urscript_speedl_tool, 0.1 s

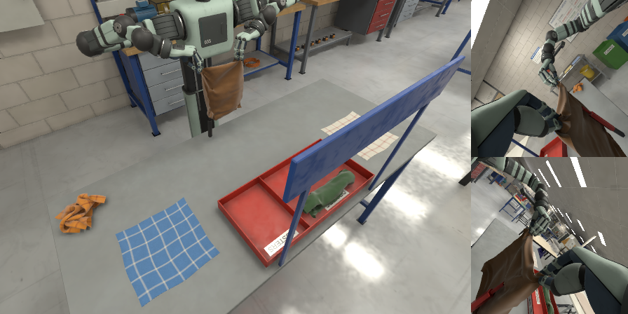R -141 404 844, 43 90 8, 90 -43 8, 0, tips 12 34 104, 18 43 106, 4 43 106, -11 38 102. L 4 409 949, -30 89 -33, 59 45 67, 0, tips 13 -31 105, 18 -42 105, 6 -41 106, -10 -38 102. Base. Camera 770, -1 72 69, 100 1 0

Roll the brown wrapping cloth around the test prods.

speedl(in_tool([0.000, 0.000, 0.000, 0.00, 0.00, 0.00]), a=5) # right
rq_move(255) # right
set_thumb([0.000, 0.000, 0.000]) # right
set_index([0.000, 0.000, 0.000]) # right
set_middle([0.000, 0.000, 0.000]) # right
set_ring([0.000, 0.000, 0.000]) # right
speedl(in_tool([0.000, 0.000, 0.000, 0.00, 0.00, 0.00]), a=5) # left
rq_move(255) # left
set_thumb([0.000, 0.000, 0.000]) # left
set_index([0.000, 0.000, 0.000]) # left
set_middle([0.000, 0.000, 0.000]) # left
set_ring([0.000, 0.000, 0.000]) # left
set_base([0.000, 0.000, 0.00])
